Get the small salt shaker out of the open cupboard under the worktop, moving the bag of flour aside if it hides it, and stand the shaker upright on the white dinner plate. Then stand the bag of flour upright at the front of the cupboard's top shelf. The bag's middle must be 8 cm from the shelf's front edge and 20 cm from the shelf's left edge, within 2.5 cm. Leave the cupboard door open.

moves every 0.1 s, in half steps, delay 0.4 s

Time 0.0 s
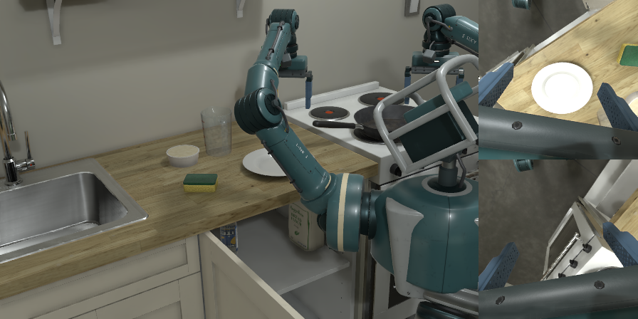C524 R619621606499600501404499527110e658594548 L525620610501600501404500526110e505601547

hold
R500496500 L500498500
R500488500e500488500 L500490500e500488500
R500478500e500476500 L500478500e500476500
R500468500e502464499 L500466500e500464500
R500458500e500460500 L500456500e501460502
R500448500e497458502 L500448500e502454503
R500446500e495458504 L500446500e504454502
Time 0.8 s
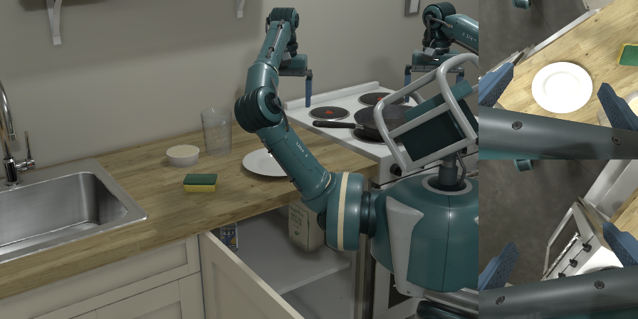C524 R619619606499600501404499527110e658593548 L525618610501600501404500526110e506601547

R500452500e498458501 L500452500e503456500
R500458500e500458500 L500458500e500458500
R500462500e502458499 L500462500e499458498
R500460500e500458500 L500460500e499458498
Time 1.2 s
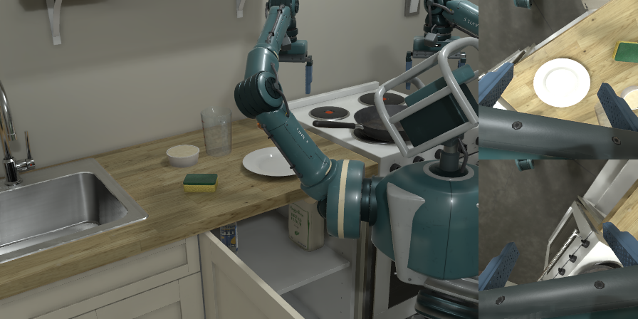C524 R619610606499600501404499527110e657585548 L525608610501600501404500526110e506592547

R500456500e500458500 L500456500e500458500
R500458500e500458500 L500458500e500458500
R500458500e500458500 L500458500e500458500
R500460500e502458499 L500460500e499458498
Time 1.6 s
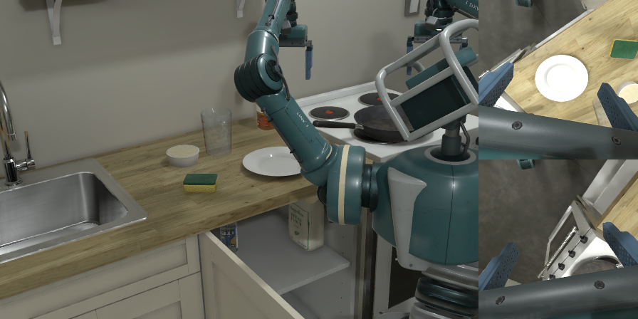C524 R619601606500600501404499527110e657577548 L525599610501600501404500526110e506583547

R500458500e500456500 L500458500e499458498
R500460500e500456500 L500460500e497458500
R500456500e500456500 L500456500e500458500
R500456500e500458500 L500456500e500456500
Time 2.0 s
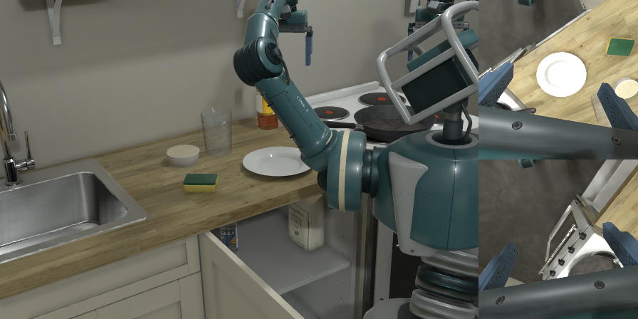C524 R619591606499600501404499527110e657566548 L525589610501600501404500526110e506572547

R500458500e500458500 L500458500e500458500
R500460500e500458500 L500460500e500458500
R500460500e500458500 L500460500e500458500
R500462500e502458499 L500462500e499460498
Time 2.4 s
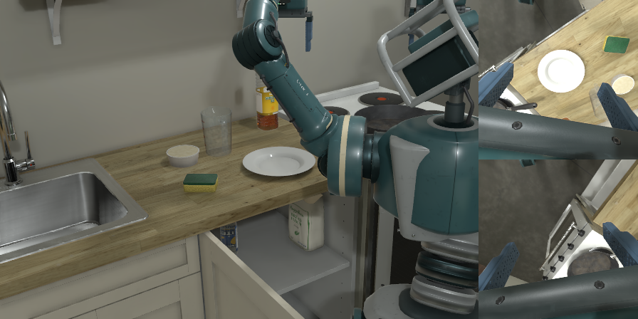C524 R619581606499600501404499527110e657557548 L525580610501600501404500526110e506563547

R500472500e505456496 L500472500e493462497
R500484500e505470496 L500484500e493476497
hold
R500498500
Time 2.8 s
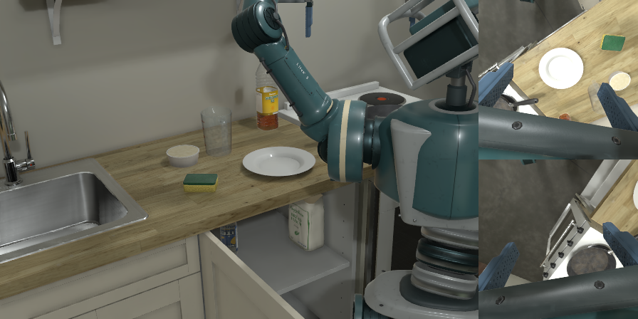C524 R619574606500600501404499527110e657550548 L525573610501600501404500526110e506557547

hold
hold
L500498500
L500506503502502499500
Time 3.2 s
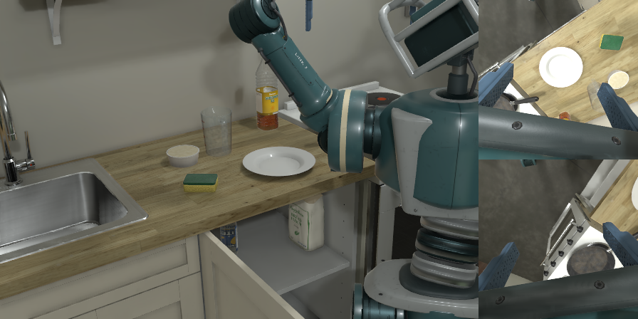C524 R619571606500600501404499527110e658544548 L525570610501600501404500526110e505552547

L504526509506510498500e472520505
L507550517510518497500e453538510
L510572525515526497500
L515586531519532496500
L519596536523532494500
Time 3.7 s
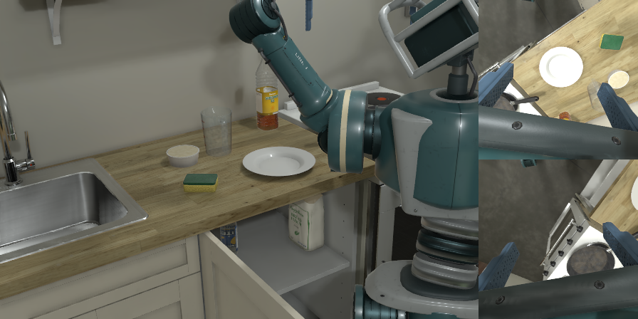C524 R619571606499600501404499527110e658544548 L525570610501600501404500527110e505552547

L522600538524530492500
L526600540524528492500
L529598541526526491500
L533596543526522488500e458578520
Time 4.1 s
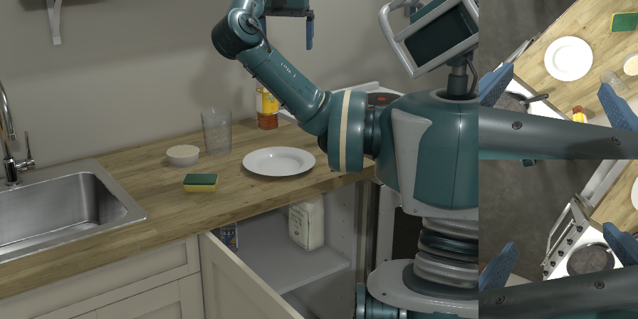C524 R619571606499600501404499527110e658544548 L527584615504599511410499543110e494561548

L539594544526516488500
L544590544525510487500
L548586547526504484500
L553582550526496478500
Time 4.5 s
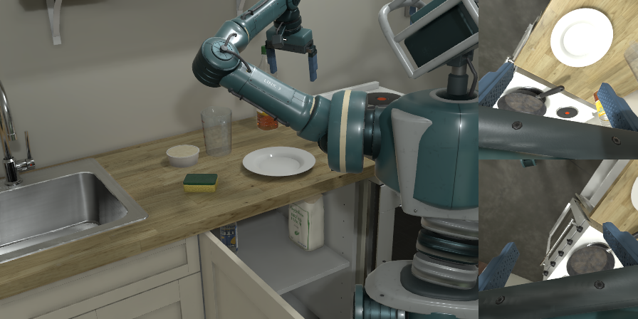C524 R619571606499600501404499527110e658544548 L533608625514595529421493561110e480581553

L559576551525490477500
L563570550525484472500
L566570551522482469500
L568570547522480469500
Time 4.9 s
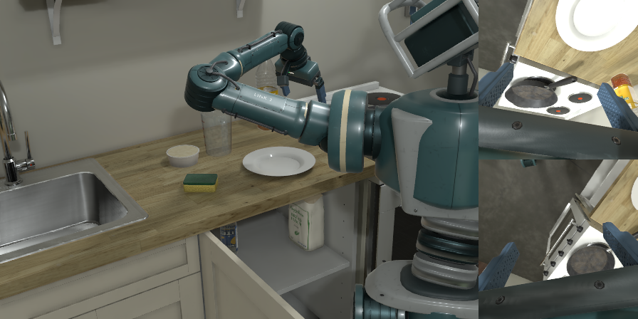C524 R619571606499600501404499527110e658544548 L541624633524587542424490564110e477591557

L566572544523480471500
L562574539525478472500e523650552
L557578528525478477500e537660535
L549584514526476484500e548664512
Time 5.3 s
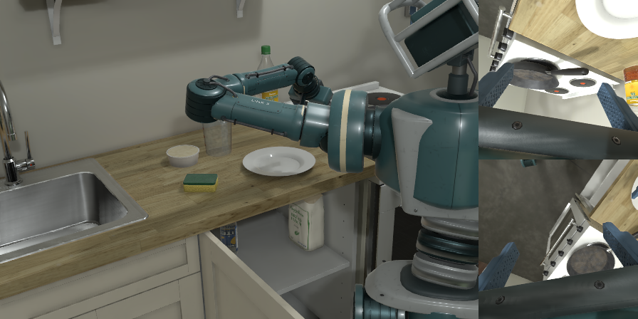C524 R619571606499600501404499527110e658544548 L555642645535571561416495554110e476608569

L545584497525474490500e564662493
L551576478520472498500
L559558462511468502500
L567534446502466503500
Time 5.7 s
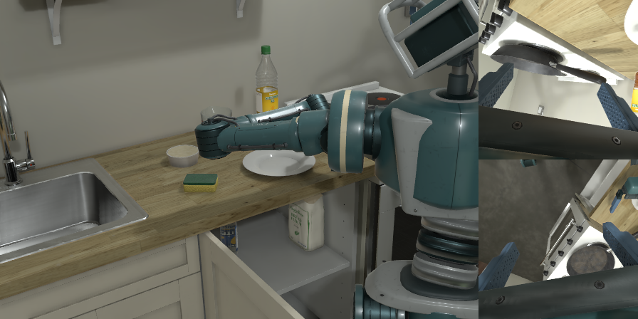C524 R619571606499600501404499527110e658544548 L569658652536552577409502541110e483640577

L567520439494466502500
L557518439490466500500
L539528448486466501500
L511544460483468500500e573536482
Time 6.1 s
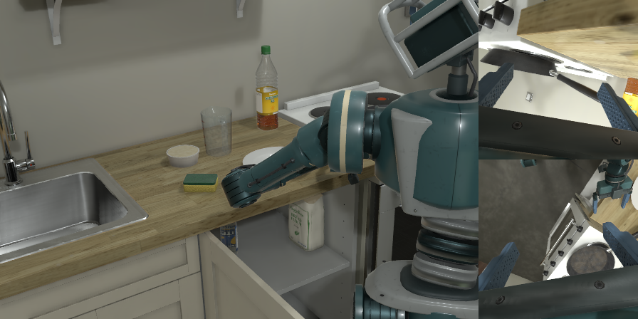C524 R619571606500600501404499527110e658544548 L581673646520542588402500522110e504671574

L487562472482468498500e536520474
L467576482483470497500e507514465
L458582486483472497500e494510460
L450582492485472496500e483506463
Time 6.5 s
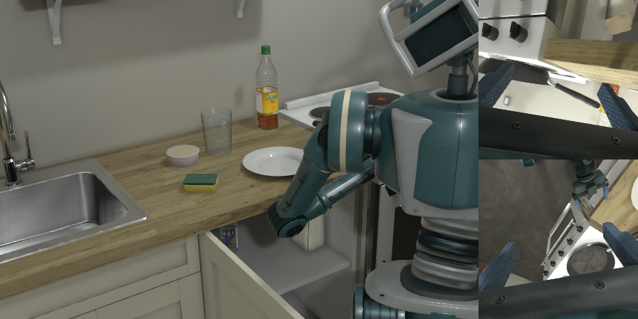C524 R619571606500600501404499527110e658544548 L591677635501548588400500501110e524684573

L449582495485474496500e481500467
L447582499486476495500
L448578500488478497500
L450572502489480495500
